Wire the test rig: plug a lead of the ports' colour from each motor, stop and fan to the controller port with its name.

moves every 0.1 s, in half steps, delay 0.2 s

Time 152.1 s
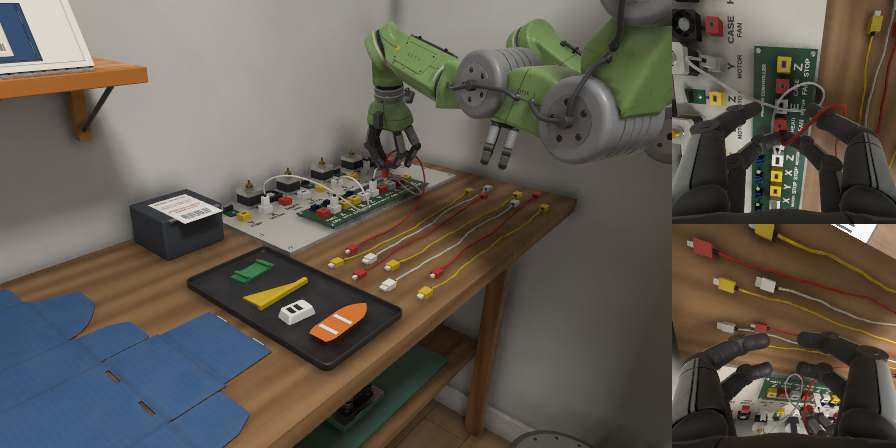C524 R583582513483599499464493407025t518479630i518521631m482521630r482479631e644551464 L527584522510597523578507438048t519532646i518467647m482491643r482507642e556528439

L501500496
hold
L500500498
hold
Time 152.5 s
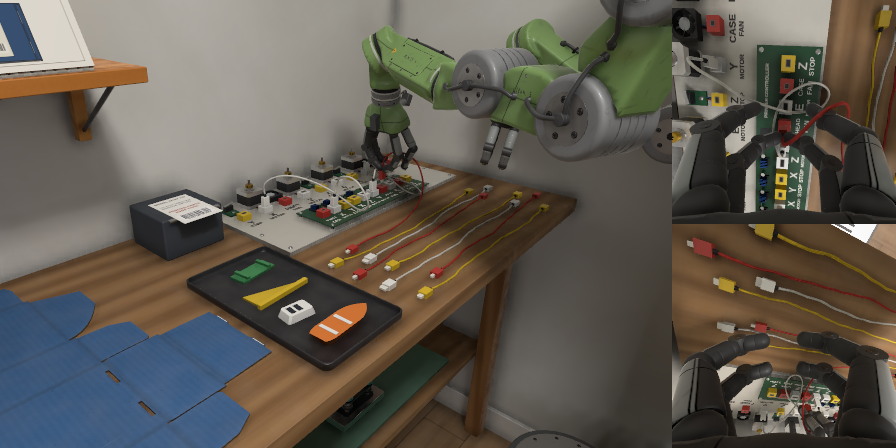C524 R583582513483599499464493407025t518479630i518521631m482521630r482479631e644551464 L527585523510597523577508437048t519532646i518467647m482491643r482507642e556528439

L500500498
hold
L502500498
L504500501500500502500
L502502500
L500504498
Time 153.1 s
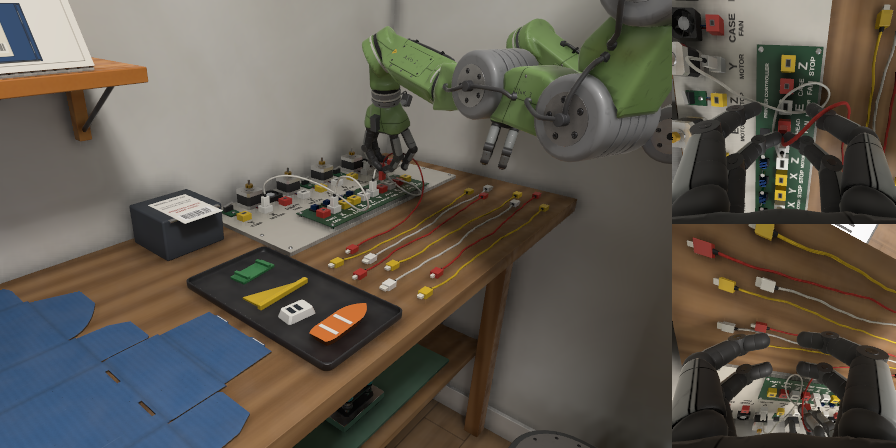C524 R583582513483599499464493407025t518479630i518521631m482521630r482479631e644551464 L527586523509597523577508437048t519532646i518467647m482491643r482507642e556529439

L501504496
L501504496
L498504498
L498506498
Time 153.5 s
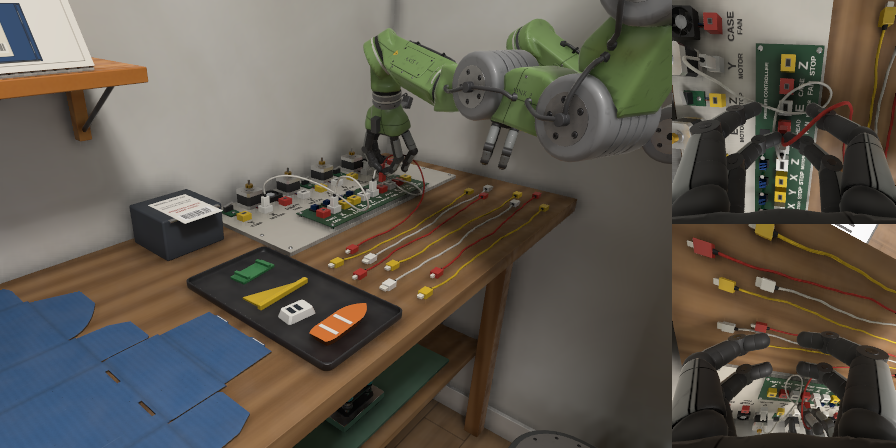C524 R583582513483599499464493407025t518479630i518521631m482521630r482479631e644551464 L527587523509597523577508437048t519532646i518467647m482491643r482507642e556529439

L500506498
hold
L501502496498500500500
hold
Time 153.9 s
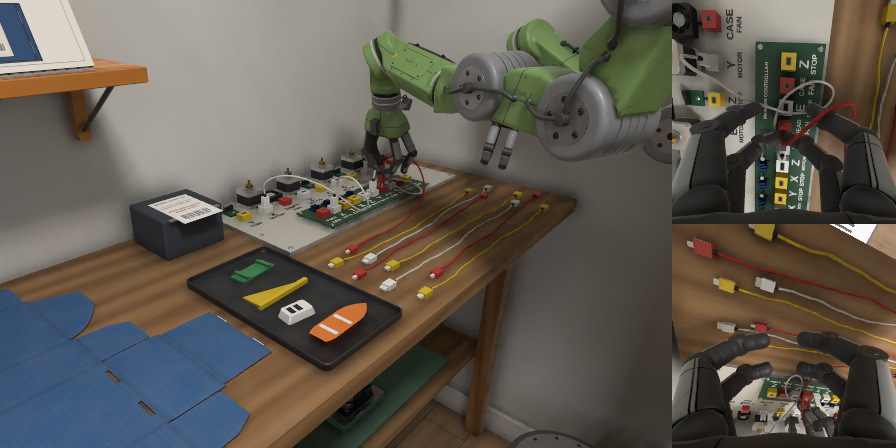C524 R583582513483599499464493407025t518479630i518521631m482521630r482479631e644551464 L527588523509597523577508437048t519532646i518467647m482491643r482507642e556529439

hold
hold
L502510498500496500500
L505518497500494502500
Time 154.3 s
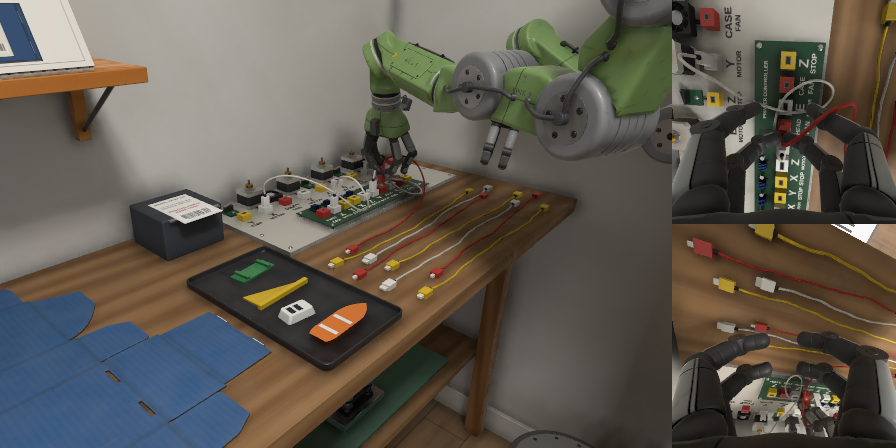C524 R583582513483599499464493407025t518479630i518521631m482521630r482479631e644551464 L527588523509597522577507437048t519532646i518467647m482491643r482507642e556529439

L507526495
L509530493500498500500
L509534493
L509530495
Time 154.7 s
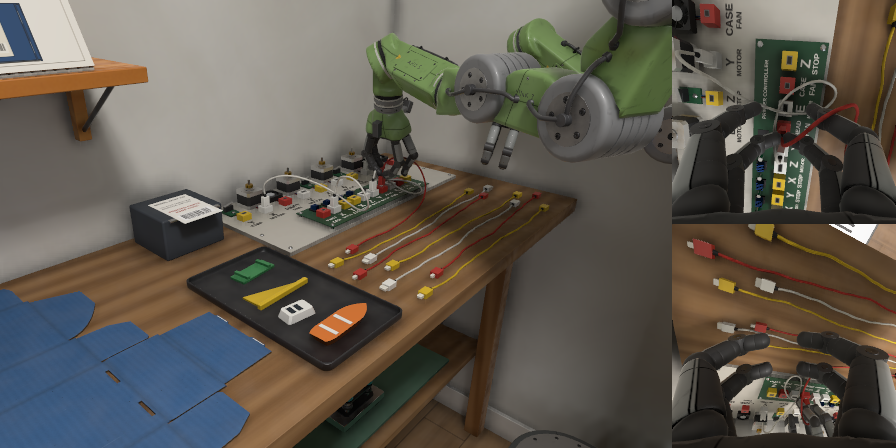C524 R583582512483599499464493407025t518479630i518521631m482521630r482479631e644551464 L527590522506597523579509439048t519532646i518467647m482490642r482506641e557530439

L509530495
hold
hold
L505516497
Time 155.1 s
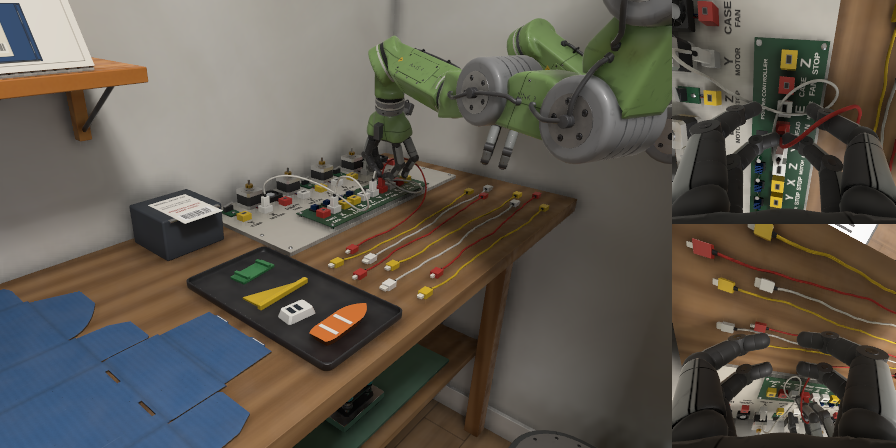C524 R583582512483599499464493407025t518479630i518521631m482521630r482479631e644551464 L527590522505597523579510439048t519532646i518467647m482488641r482505641e557531439

L500504498
L500498498
L502496498
L503496496
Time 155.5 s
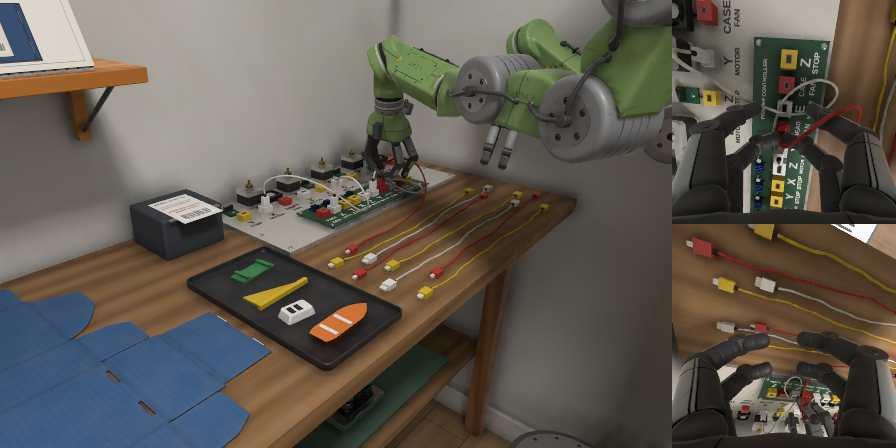C524 R583583513483599499464493407025t518479630i518521631m482521630r482479631e644551464 L527590523507597522579509439048t519532646i518467647m482490642r482506641e557530439

hold
hold
Lr500484491
Lt500498498i500501491m500502491r500501492
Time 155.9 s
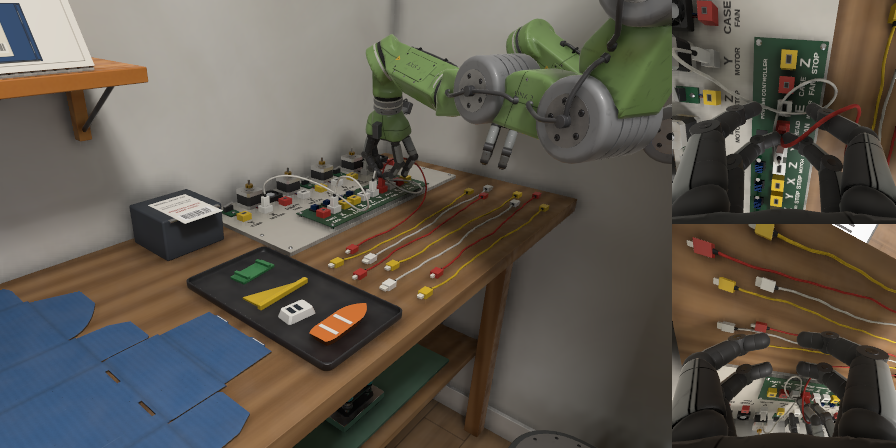C524 R583582513483599499464493407025t518479630i518521631m482521630r482479631e644551464 L527589522507597522579508439048t519532646i518467647m482490642r482506642e557530439

L502496498t500506493i500495492m500467492r500539492
L502492498t500512499i500488501m500455499r500552498
L503484496t500515503i500485506m500457505r500544506
L503478494m500482507r500515508
L500460486495500503500i500496502m500501505r500498506
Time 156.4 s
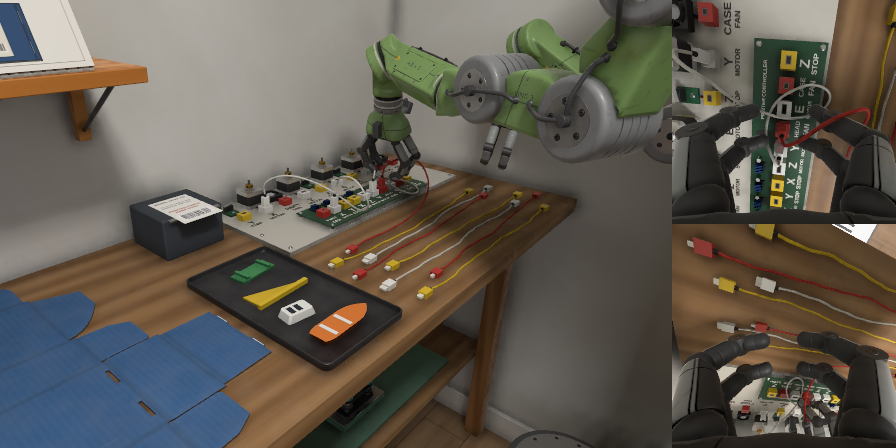C524 R583582513483599499464493407025t518479630i518521631m482521630r482479631e644551464 L528589522507597523579508439064t519540644i518460643m482457640r482544639e557530438

L498442475491500507500m500508504r500493504
L493426465488500510500
L489418456486500512500r500497501e505468497
L487412453484500512500e502470498
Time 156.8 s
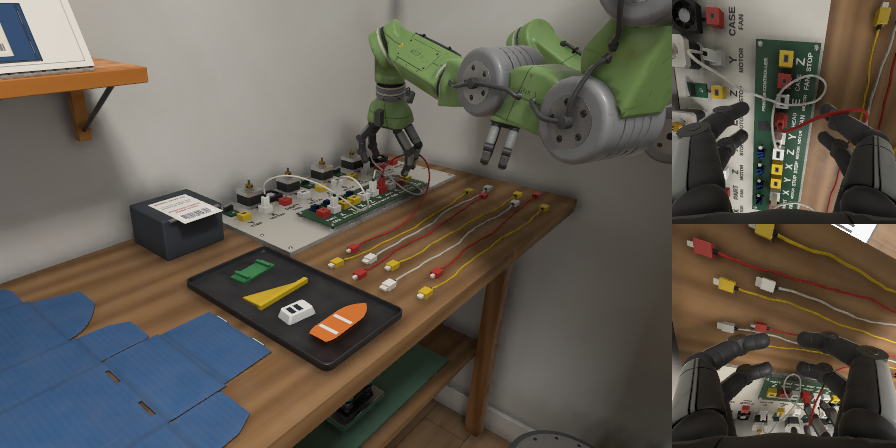C524 R583582513483599499464493407025t518479630i518521631m482521630r482479631e644551464 L527581520505598520579508439078t519547647i518453646m482450645r482550646e557527438

L487416455484500512500m500501500
L491422466486500510500
L496436475491500507500e501470504
L498462486495500503500e499488506
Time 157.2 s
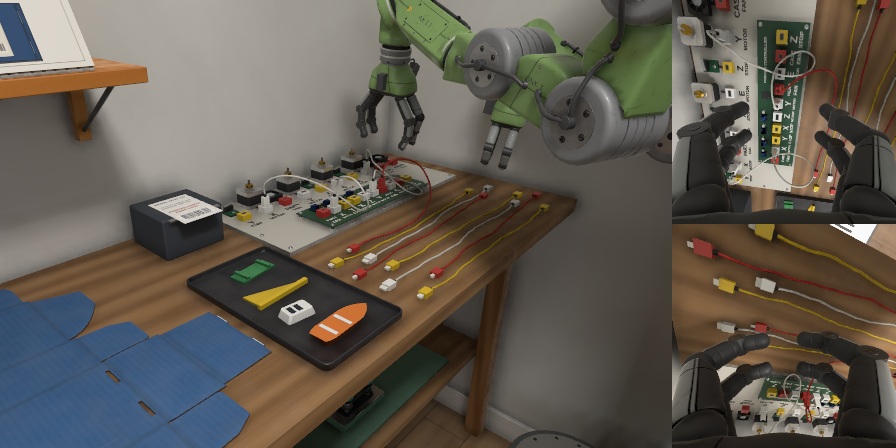C524 R583582513483599499464493407025t518479630i518521631m482521630r482479631e644551464 L525564511496599510578509438078t519547647i518453646m482453646r482547647e559520436

Le499498504
hold
L502498498
L501498494t500498500i500503500m500503500r500498500
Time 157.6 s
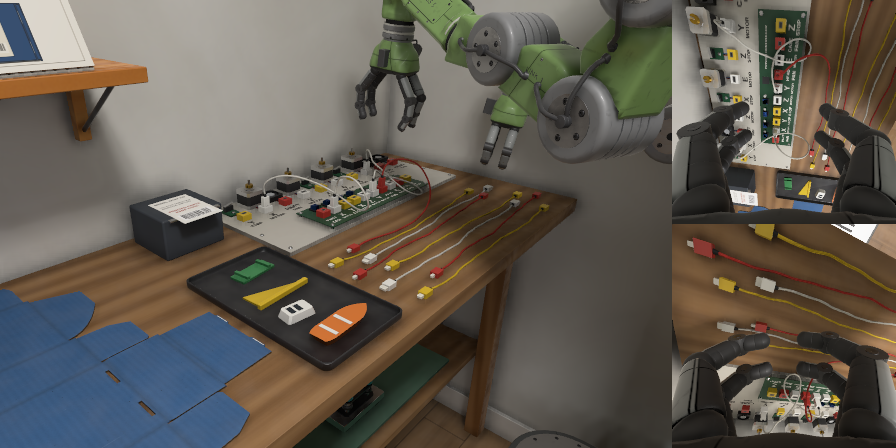C524 R583582513483599499464493407025t518479630i518521631m482521630r482479631e644551464 L524556508493600506578509438078t519547647i518453646m482453646r482547647e559516437

L497496477503500505500t500493494i500509493m500509493r500492493
L493496454507500509500t500489489i500512487m500512487r500488487
L487494427512500514500t500489486i500512486m500512486r500488485
L482494406514500516500t500489490i500510491m500511491r500490490
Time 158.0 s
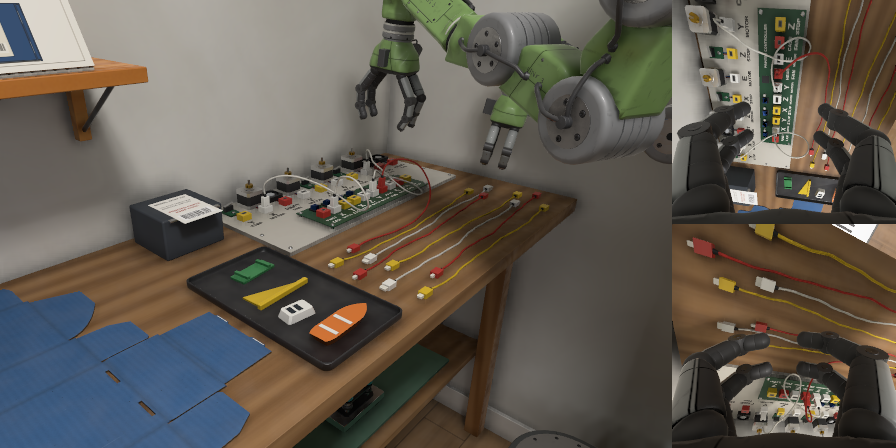C524 R583583513483599499464493407025t518479630i518521631m482521630r482479631e644551464 L523555505491599508577512438065t519541643i518460643m482460643r482540643e560519432

L479504398508500515500i500510496m500511496r500490496
L475522401498500512500i500510499m500510499r500490499
L471544413487498506500t500497499i500506499m500506499r500495499
L469558422479498503500t500495500i500505500m500504500r500495500
